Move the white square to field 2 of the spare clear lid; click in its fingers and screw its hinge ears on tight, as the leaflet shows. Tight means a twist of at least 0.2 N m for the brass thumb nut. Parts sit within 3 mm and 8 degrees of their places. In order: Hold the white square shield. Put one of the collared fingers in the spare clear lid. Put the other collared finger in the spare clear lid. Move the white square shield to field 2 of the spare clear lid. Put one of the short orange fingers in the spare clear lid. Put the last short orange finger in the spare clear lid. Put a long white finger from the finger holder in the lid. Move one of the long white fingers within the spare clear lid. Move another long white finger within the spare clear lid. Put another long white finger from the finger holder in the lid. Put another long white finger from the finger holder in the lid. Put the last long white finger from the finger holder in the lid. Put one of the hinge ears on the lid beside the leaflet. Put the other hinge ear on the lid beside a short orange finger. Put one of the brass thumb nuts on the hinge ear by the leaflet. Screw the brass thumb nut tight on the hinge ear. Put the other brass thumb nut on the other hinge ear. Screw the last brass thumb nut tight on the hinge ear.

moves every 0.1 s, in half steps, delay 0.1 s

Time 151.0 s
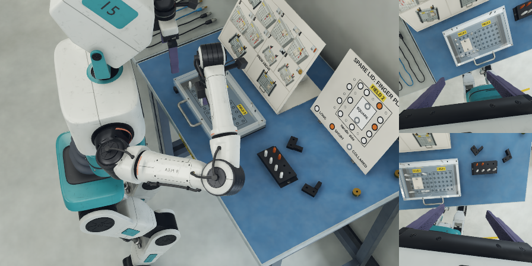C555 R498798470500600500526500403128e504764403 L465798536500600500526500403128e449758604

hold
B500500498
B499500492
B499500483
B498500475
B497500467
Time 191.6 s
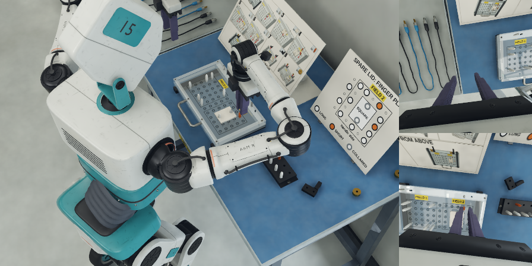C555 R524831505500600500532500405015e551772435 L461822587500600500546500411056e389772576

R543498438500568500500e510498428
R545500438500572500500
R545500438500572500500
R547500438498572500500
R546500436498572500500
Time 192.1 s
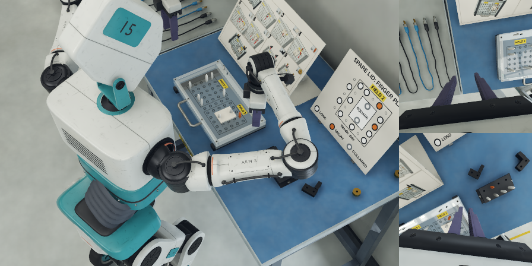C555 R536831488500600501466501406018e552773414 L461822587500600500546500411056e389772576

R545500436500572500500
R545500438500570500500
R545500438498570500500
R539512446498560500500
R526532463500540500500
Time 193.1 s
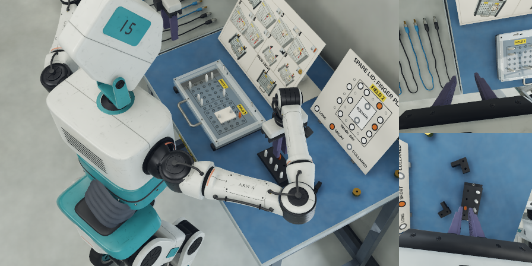C555 R550840468500600500411500454018e548779393 L461822587500600500546500411056e389772576

hold
hold
R500510500
R500520500
R500524500
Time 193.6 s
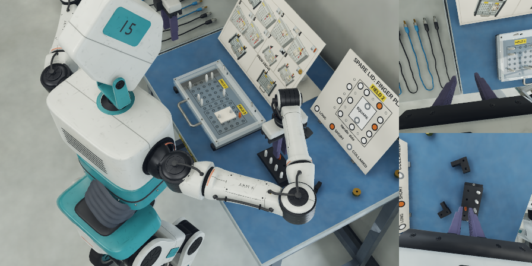C555 R550841468501600500412501453018e548780393 L461822587500600500546500411056e389771576

R500522500
R500512500
hold
hold
R500500500500500502482
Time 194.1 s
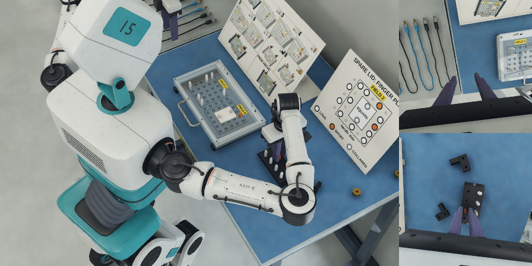C555 R550845468500600500412500453018e548780393 L461822587500600500546500411056e389771576

hold
hold
hold
hold
hold
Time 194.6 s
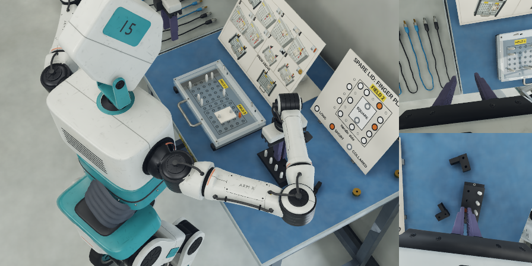C555 R550845468500600500412500453008e548780393 L461822587500600500546500411056e389771576

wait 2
R500482500
R500462500
R500442500
R495432503
R474442521
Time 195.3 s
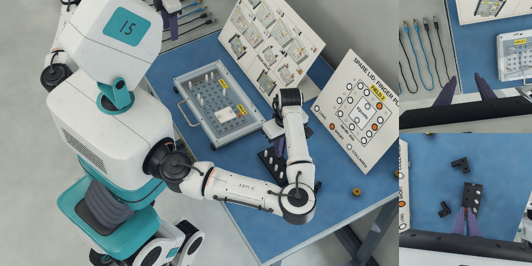C555 R549833468500600501411500454008e548778394 L461822587500600500546500411056e389771576

R452462540e511472547
R435482554
R424494563
R421500564
R421500564
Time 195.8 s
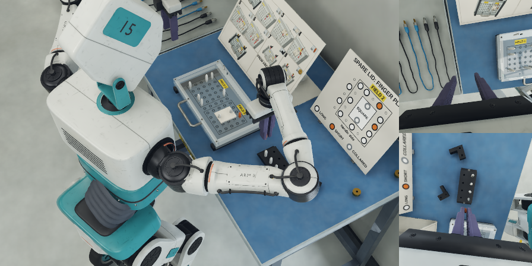C555 R534828481500600500412500453008e552772411 L461822587500600500546500411056e389771576

R421500566e498476587
R424504563
R438518552
R455534537
R476542520
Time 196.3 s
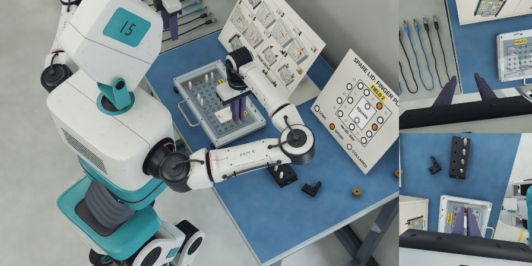C555 R515831497500600500412500453008e550769432 L461822587500600500546500411056e389772576

R491542506
R500530500
R502518500
R500512500
R500512498
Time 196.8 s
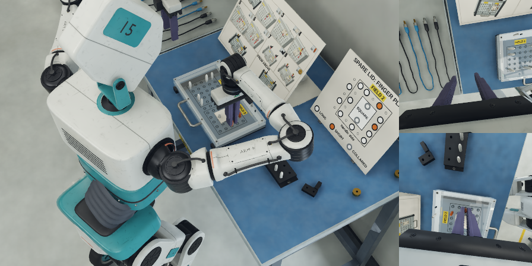C555 R513839499500600500411500453008e551772433 L461822587500600500546500411056e389772576

hold
hold
hold
R500508500
R500514500
R500516500
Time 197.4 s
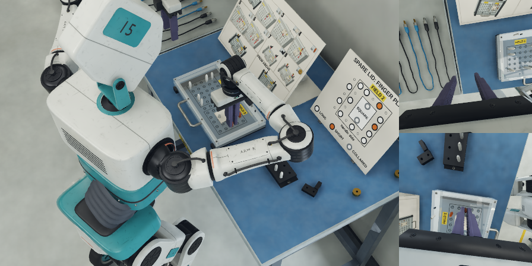C555 R513840499500600501412500453008e551773433 L461822587500600500546500411056e389772576

hold
R500504500
R500500500
hold
R500498500
hold
hold
R500498500500500500515
R500498500500500500507
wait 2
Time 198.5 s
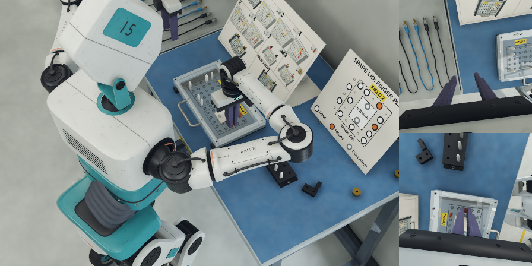C555 R513841499500600500412500453008e551773433 L461822587500600500546500411056e389772576

hold
R500500500
R500490500
R500468500
R510454489
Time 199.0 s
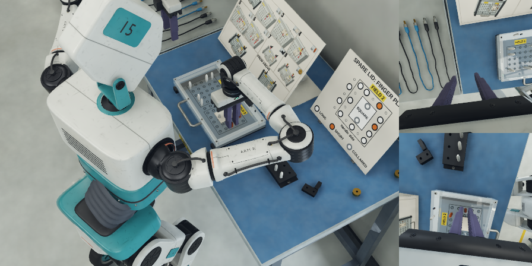C555 R513839499500600500412500453015e551772433 L461822587500600500546500411056e389772576

R528452471
R548464450500500500503e505490433
R563484434e506502410
R572498423e500514403
R576502421
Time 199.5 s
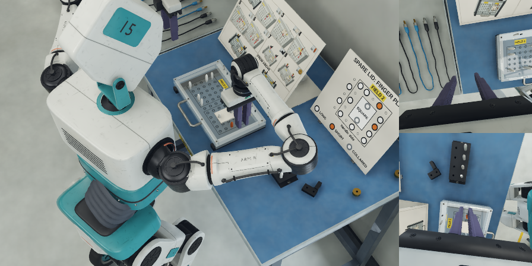C555 R526830484500600501412500453018e552771413 L461822587500600500546500411056e389771576

R569508428
R556520442
R538530460
R517536484498500499500
R503528497
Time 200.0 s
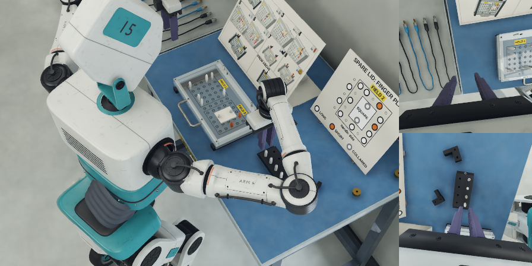C555 R539836471499600501412500453018e549777397 L461822587500600500546500411056e389772576

hold
R500502500
hold
hold
R500510500
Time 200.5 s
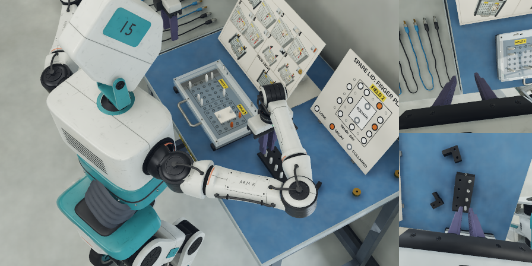C555 R539838471500600500412500453018e549778397 L461822587500600500546500411056e389772576

R500520500
R500524500
R500522500
R500514500
hold
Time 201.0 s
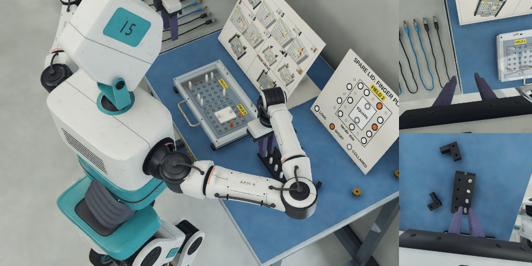C555 R539843471500600500412500453018e549779397 L461822587500600500546500411056e389772576

hold
R500498500500500500482
hold
hold
hold
hold
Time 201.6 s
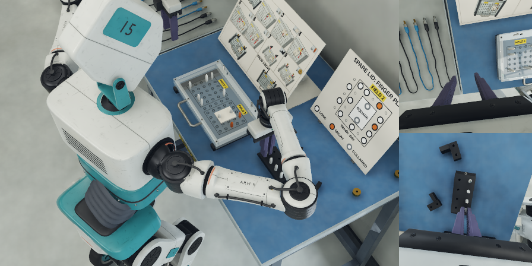C555 R539843471500600500412500453008e549779397 L461822587500600500546500411056e389772576

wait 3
R500482500
R500458500
R500438500
R497430505e500472510
R483444533
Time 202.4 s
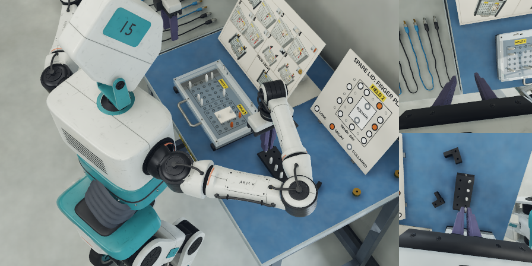C555 R539831471500600500412500453008e549775398 L461822587500600500546500411056e389772576

R466466566
R456486584
R452496592
R451500596
R451500596e491482601
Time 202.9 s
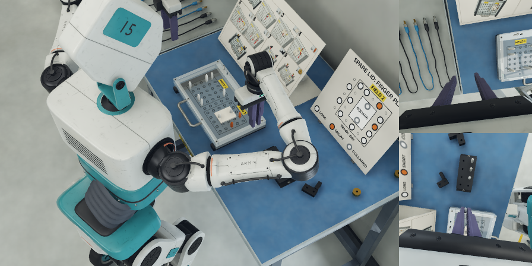C555 R526826496500600499412499453008e551769424 L461822587500600500546500411056e389772576

R451500596e482480599
R452502593e477486594
R458516582
R468530565
R482542537
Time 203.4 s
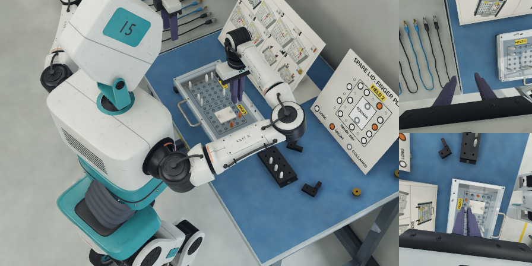C555 R516830517500600499412499453008e546767448 L461822587500600500546500411056e389772576

R495544512
R500534500
R501520498
R502514500
R502512500
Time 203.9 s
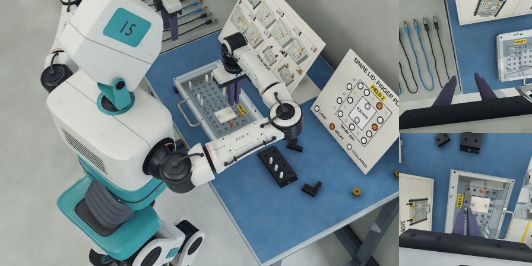C555 R515837518500600500411500454008e546771450 L461822587500600500546500411056e389772576

R500508500
hold
hold
R500508500
R500514500
R500516500
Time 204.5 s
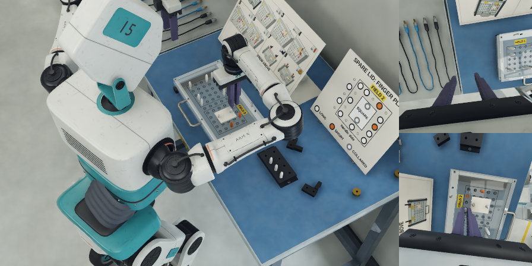C555 R515839518500600500411500453008e546771450 L461822587500600500546500411056e389772576

hold
R500504500
R500500500
R500498500
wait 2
R500498500500500500514
R500498500500500500507
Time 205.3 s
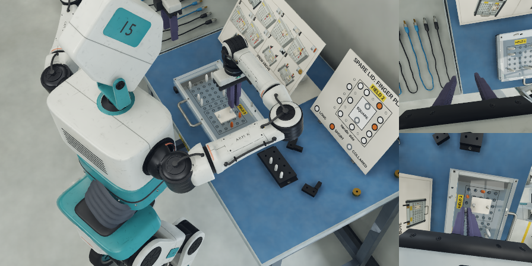C555 R515840518500600500412500453010e546772450 L461822587500600500546500411056e389772576

hold
hold
hold
hold
hold
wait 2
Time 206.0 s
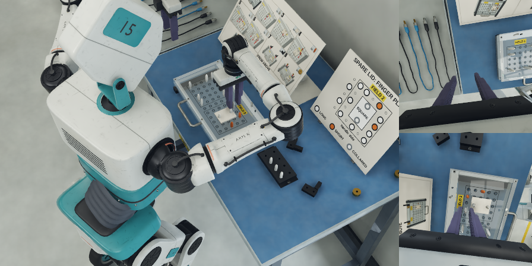C555 R515839518500600500411500453015e546772450 L461822587500600500546500411056e389772576

hold
R500490500
R500472500
R493460512
R482460535
